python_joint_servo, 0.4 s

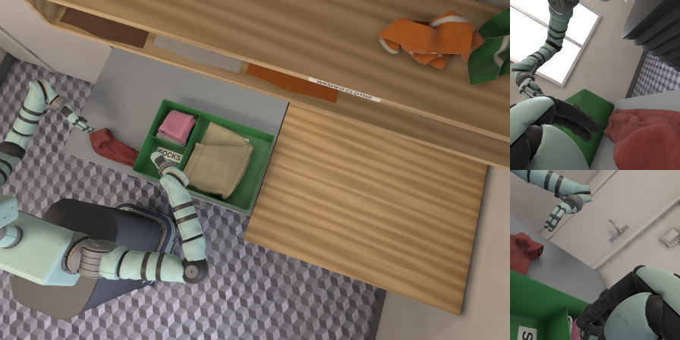R joints 25 87 -9 122 123 -50 -12, 457 -245 973, 17 26 -95, 52 79 31, 0, tips 10 36 102, 18 41 105, 3 42 105. L joints 49 32 -10 84 142 -125 -38, 501 139 882, 3 -39 -92, 46 82 -34, 62, tips 13 -2 104, 17 -76 105, 3 -76 105. Torso joints 190. Base. Camera 322 -680 2073, 19 7 -98, 34 -94 0
right.servo_j([0.439, 1.521, -0.152, 2.128, 2.152, -0.875, -0.205])
right.gripper.move(0.000)
right.move_thumb(0.010, 0.036, 0.102)
right.move_index(0.018, 0.041, 0.105)
right.move_middle(0.003, 0.042, 0.105)
left.servo_j([0.850, 0.562, -0.167, 1.464, 2.475, -2.184, -0.662])
left.gripper.move(0.062)
left.move_thumb(0.013, -0.002, 0.104)
left.move_index(0.017, -0.076, 0.105)
left.move_middle(0.003, -0.076, 0.105)
torso.move(0.190)
base.move(0.000, 0.000, 0.000)

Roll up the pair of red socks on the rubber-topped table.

right.servo_j([0.438, 1.522, -0.151, 2.129, 2.153, -0.875, -0.206])
right.move_thumb(0.009, 0.038, 0.102)
right.move_index(0.018, 0.039, 0.105)
right.move_middle(0.003, 0.040, 0.104)
left.servo_j([0.907, 0.572, -0.228, 1.356, 2.598, -2.285, -0.737])
left.move_index(0.017, -0.077, 0.105)
